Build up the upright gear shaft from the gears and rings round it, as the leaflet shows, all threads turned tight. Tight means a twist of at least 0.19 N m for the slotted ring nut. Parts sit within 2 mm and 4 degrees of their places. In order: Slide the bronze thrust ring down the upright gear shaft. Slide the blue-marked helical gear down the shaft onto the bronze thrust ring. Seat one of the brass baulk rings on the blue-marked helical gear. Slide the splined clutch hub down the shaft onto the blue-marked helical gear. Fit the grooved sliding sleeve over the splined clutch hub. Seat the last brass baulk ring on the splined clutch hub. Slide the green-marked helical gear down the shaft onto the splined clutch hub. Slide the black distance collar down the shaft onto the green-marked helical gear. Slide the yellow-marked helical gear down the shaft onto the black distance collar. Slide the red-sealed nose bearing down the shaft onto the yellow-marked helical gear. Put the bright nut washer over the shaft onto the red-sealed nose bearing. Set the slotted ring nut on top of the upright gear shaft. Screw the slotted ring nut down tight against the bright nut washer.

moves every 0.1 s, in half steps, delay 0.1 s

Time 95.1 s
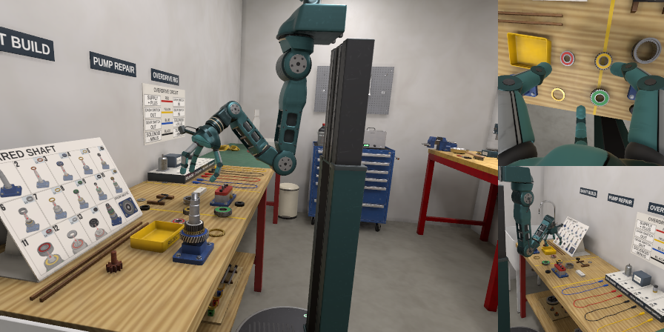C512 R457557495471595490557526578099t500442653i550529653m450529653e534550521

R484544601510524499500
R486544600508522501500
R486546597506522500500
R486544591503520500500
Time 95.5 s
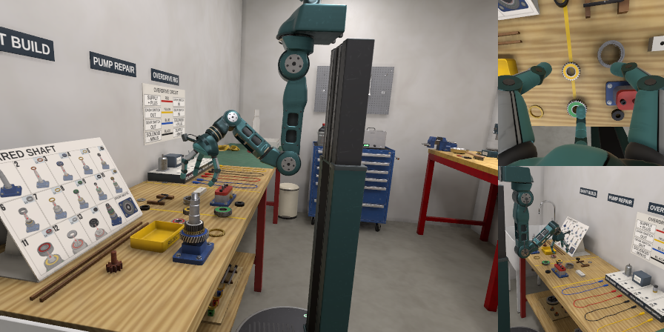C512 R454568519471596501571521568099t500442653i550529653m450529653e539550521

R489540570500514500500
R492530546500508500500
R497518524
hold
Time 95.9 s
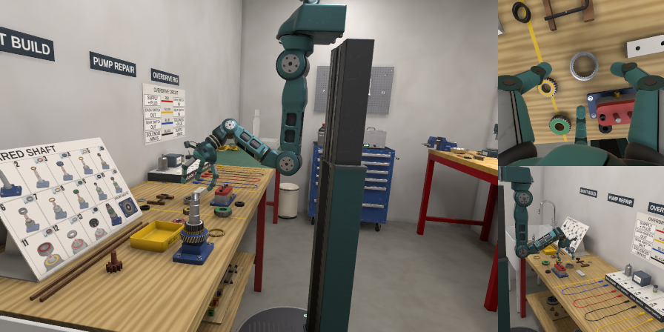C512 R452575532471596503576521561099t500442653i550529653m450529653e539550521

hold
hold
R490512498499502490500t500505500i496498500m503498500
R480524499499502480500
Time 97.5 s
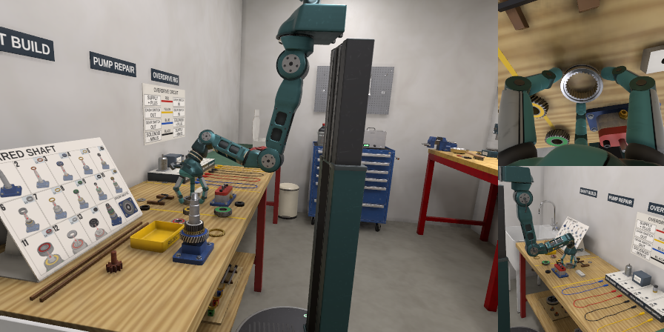C512 R446592533500600500580500560067t500460653i536521653m463522653e523549526

Rt500501500i499500500m505497500
Rt500501500i499499500m501499500
Rt500510498i488493497m511494497
Rt500519494i477487492m521488492
Rt500524491i470483487m529483487
hold
R500496497
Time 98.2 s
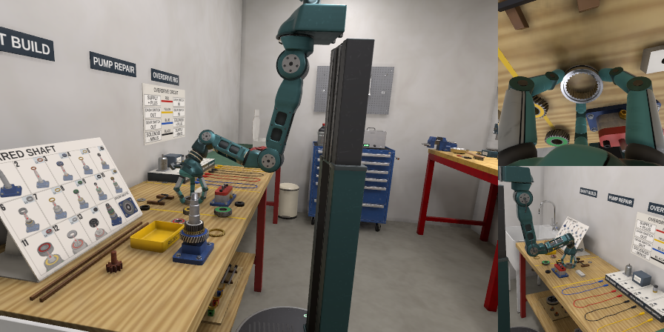C512 R446592533500600500580500560059t500464652i534519652m467519652e523549526

R502484490501498502500
R503472479501496504500
R507460459501494510500
R514450440500492516500
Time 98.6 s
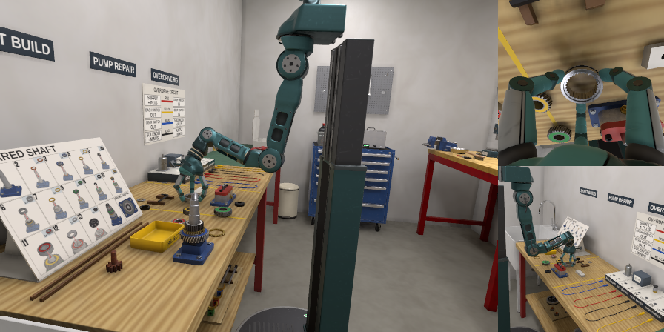C512 R447589530498600501579501561059t500464652i534519652m467519652e523549525

R520448425500488524500
R520448416496486530500
R522450412494486529500
R522450409492486525500
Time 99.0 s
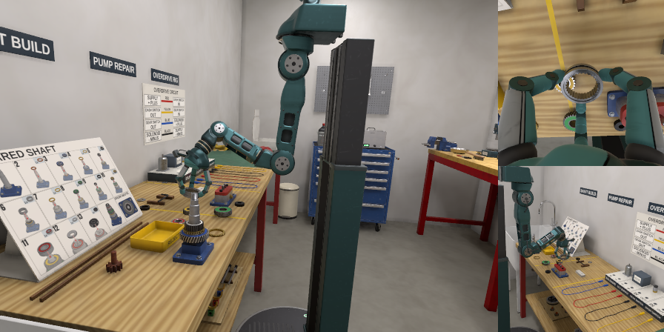C512 R451577512478597498571518569059t500464652i534519652m467519652e536550522

R520450406493484517500
R517450403494482508500
R517452401493482501500
R519452399493482498500
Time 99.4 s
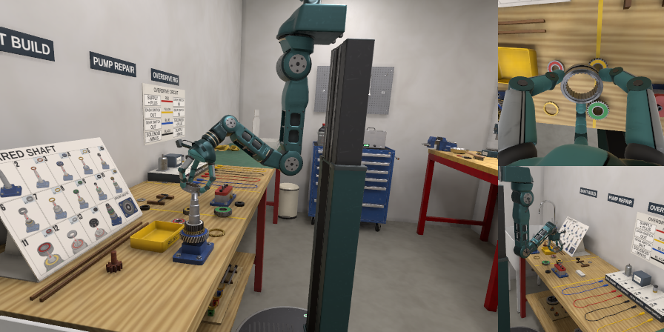C512 R455567492471595491560526575059t500464652i534519652m467519652e537550522

R520452398493482498500
R520452398494482500500
R520454398494484500500
R520454398495484497500
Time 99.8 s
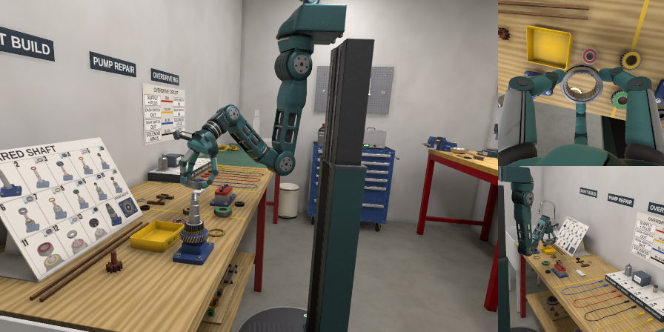C512 R459557470473595484551528581059t500464652i534519652m467519652e528549517

R517458398501486489500
R516460399508486482500
R514462400516488478500
R514466403519488476500
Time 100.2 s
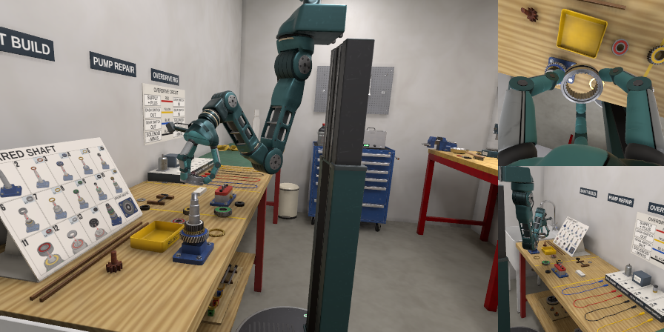C512 R463549449485598487545519587059t500464652i534519652m467519652e514544501

R517472403520488477500
R518480408518490482500
R515498429512492487500
R509512455
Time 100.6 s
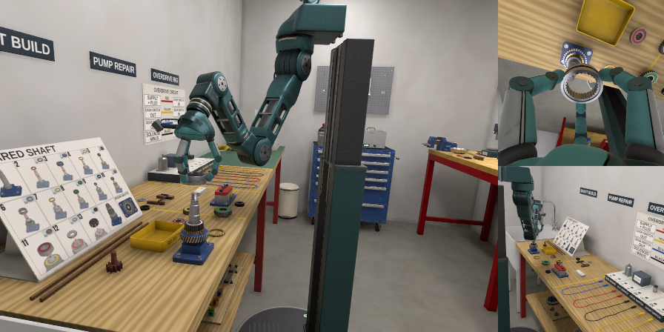C512 R467546431499600500540500592059t500464652i534519652m467519652e505534484

R503512479502498499500
R500504494
hold
hold
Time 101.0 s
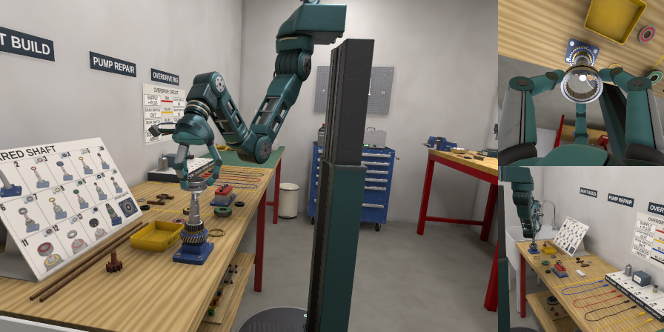C512 R467547429500600501539499592059t500464652i534519652m467519652e505533482

hold
R503516503
R502536506
R501554504
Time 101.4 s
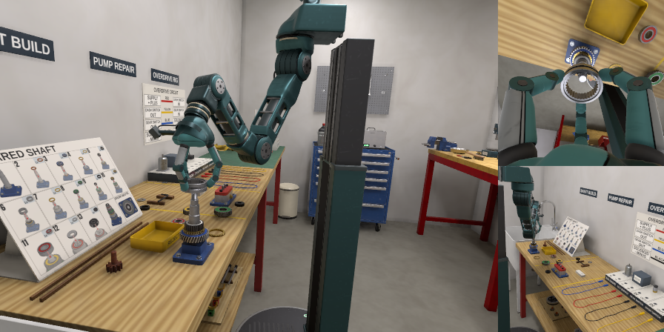C512 R467551429500600501539499592059t500464652i534519652m467519652e507535484

R500562503
R500564500
R500560500
R500550500m528485488
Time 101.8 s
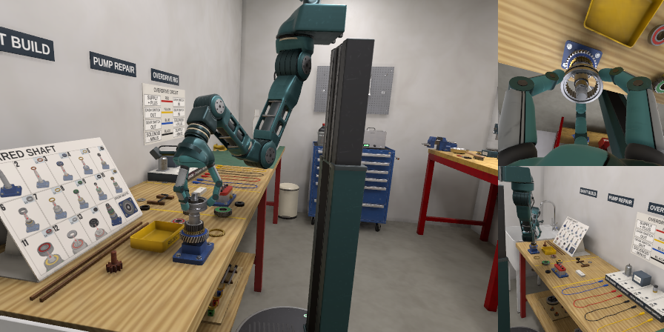C512 R467562429500600501539499592059t500464652i534519652m467519652e510538488

R501542502
R501536502
R500532500
R500528500
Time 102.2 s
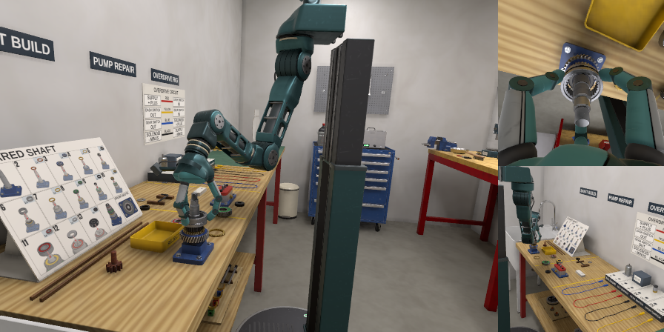C512 R467572429500600501539499592059t500464652i534519652m467519652e513541492

R500522500
R500512500m528485488
Rm528485488
Rm528485488
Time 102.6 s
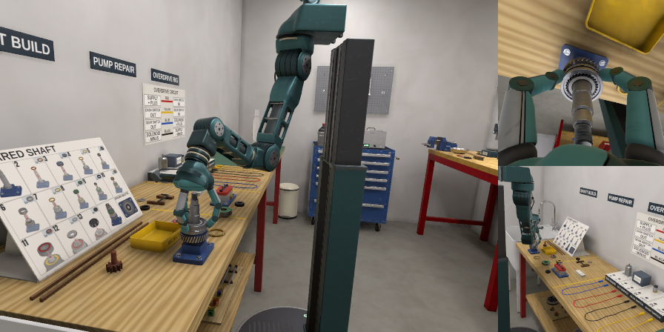C512 R467575429500600500539500592059t500464652i534519652m467519652e513541493

Rm528485488
R501502502t500517495i478487492m522489493
R501500502t500506498i492495498m508496498
Rt500499500i501500500m499500500
R500500500t500499500
Rt500499500i501501500m499501500
Rt500498500i502501500m498501500
Rt500498500i502501500m498501500
R500496500t500497500i502501500m498501500
R500478500t500492500i506504500m494504500
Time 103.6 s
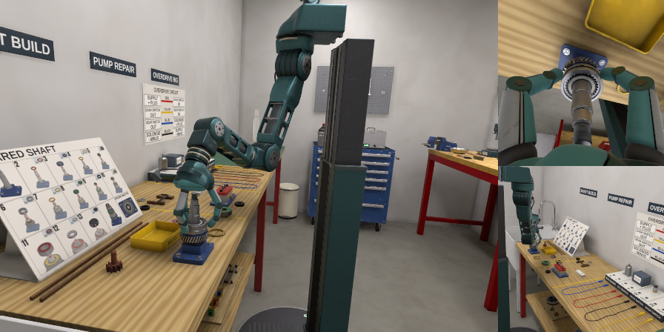C512 R467575429500600501539500592067t500460652i537521652m463521652e513541493

R500454500t500488500i510506500m490506500
R499426498i508505500m492505500
R501406502498498501500t500494500
R506400513493492504500
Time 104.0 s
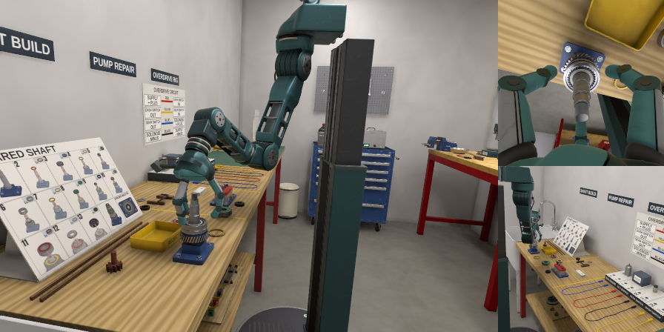C512 R467564429500600500539500592087t500448652i545526653m455526653e510539489

R513408531489486509500
R522434553485480513500
R528464569483478517500
R531496576483476520500
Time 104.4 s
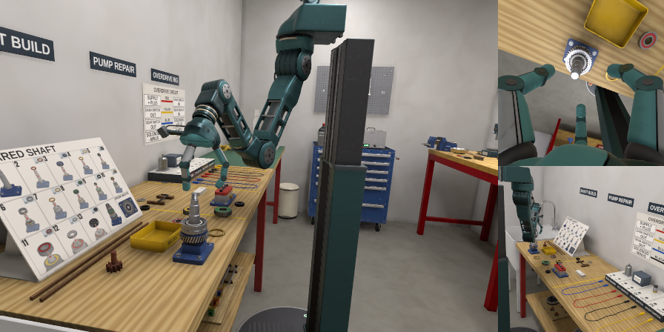C512 R470548434494599492531509595089t500447652i546527652m454526652e510539491

R533518578486476520500
R533540575490474519500
R530554572496472517500
R528568566503472513500
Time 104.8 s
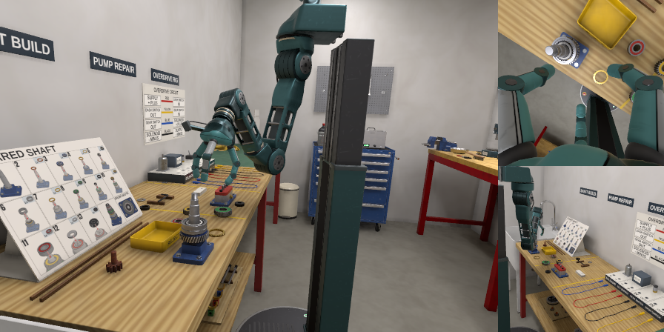C512 R477552452481596478509523597089t500447652i546527652m454526652e526549513

R524576561508472509500
R520584551510474505500
R515584542508478503500
R511572528505486503500
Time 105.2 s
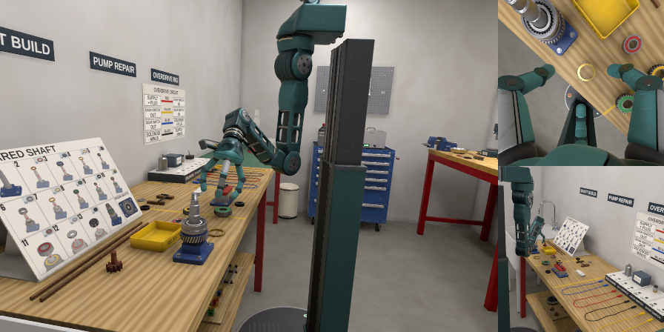C512 R481568464479596479488519597089t500447652i546527652m454526652e541550524

R506554516503492503500
R502528506501496502500
hold
hold
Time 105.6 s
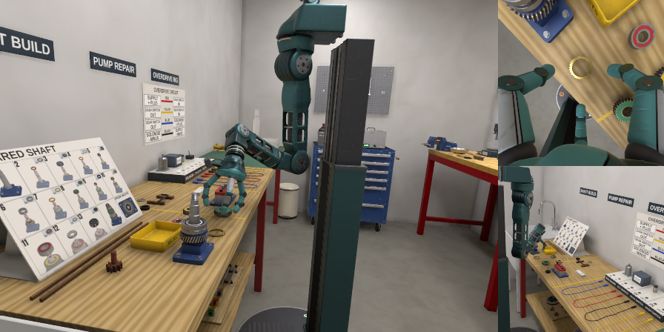C512 R483577467479596479483517597089t500447652i546527652m454526652e545550526

hold
R493512492506500492500t500505500i496497500m504497500
R485526486514500485500
R480540480520500480500t500505500
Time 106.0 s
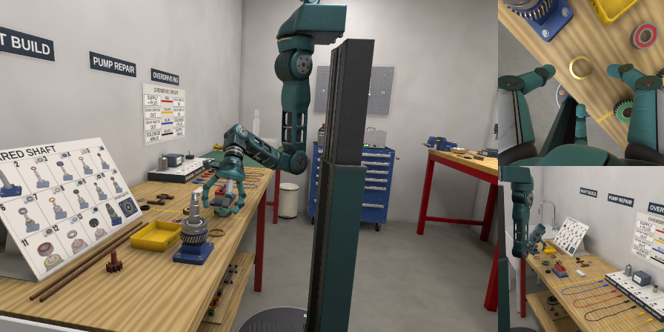C512 R482579466482597482483515597085t500449652i544526652m456526652e543550525

R480546480523500478500t500505500i496497500m504498500
R484546485521500479500t500505500i496498500m504498500
R491542489517500483500t500505500i496497500m504497500
R496538495509500489500t500505500i496497500m504497500
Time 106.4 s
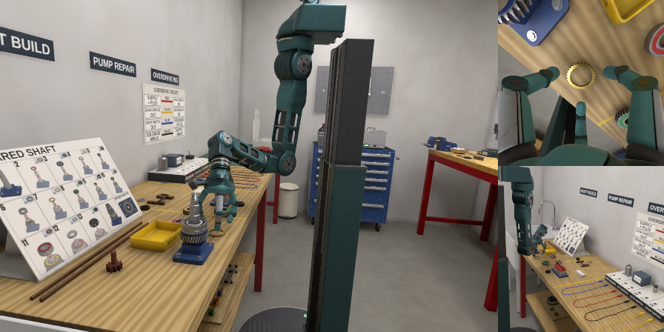C512 R479588463497600497484502599074t500456652i540523652m460523652e531550518

R499532498t500505500i496497500m504497500
R500518500t500505500i496497500m504497500
R501506502500500500500t500505500i496497500m504497500
Rt500505500i496497500m504497500
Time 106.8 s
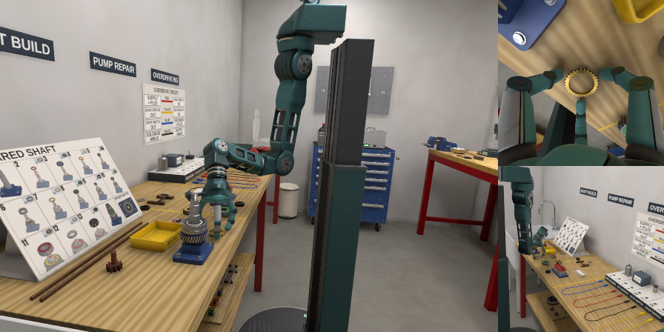C512 R478594462500600500484500599063t500462652i535520653m465520653e529549516

Rt500505500i496497500m505497500
Rt500505500i496497500m504497500
Rt500505500i496497500m504497500
Rt500505500i496497500m504497500
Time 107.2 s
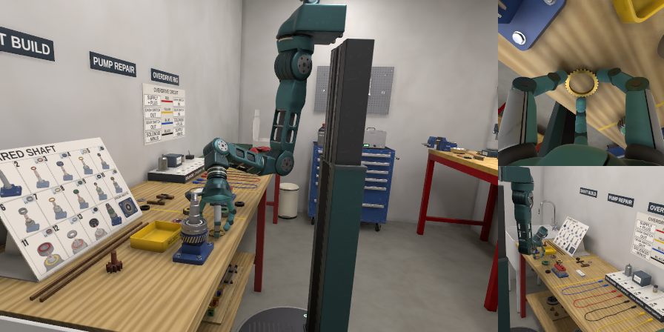C512 R478594462500600500484500599051t500468653i530518653m470517653e529549516

Rt500501500i499500500m501500500
Rt500504498i494497498m506497498
Rt500505498i492496497m508496497
Rt500506498i492495497m508495497
Rt500505499
Rt500504499i494497499m506497499
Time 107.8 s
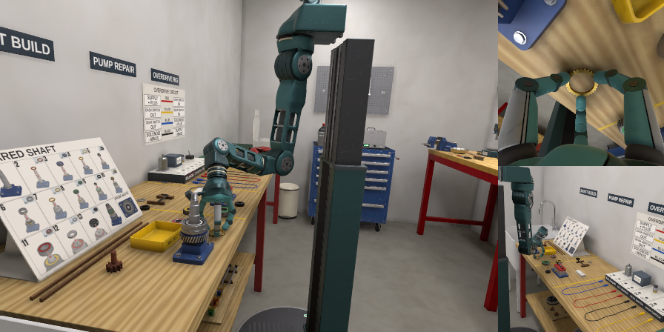C512 R478593463500600500484500599041t500473651i526515651m474515651e529549516

Rt500503499i493496498m507496498
R499502498t500503499i492495498m508495498
R499488498t500504499i491495497m509495497
R500470500497500503500t500505499i490494497m510494497
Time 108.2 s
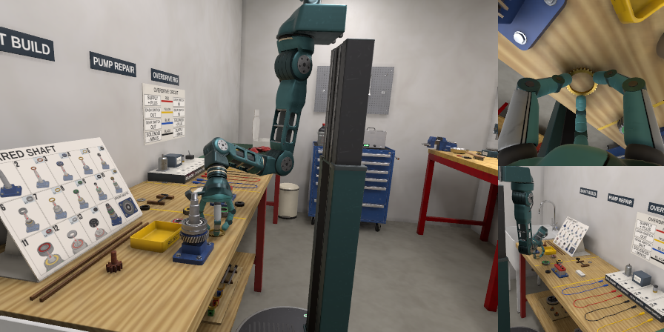C512 R478592462500600500484500599040t500475651i526515651m475515651e529549516

R500444497492500507500t500506498i489494496m511494496
R500426497489500509500
R499412493485500516500t500507497
R497408487480500520500
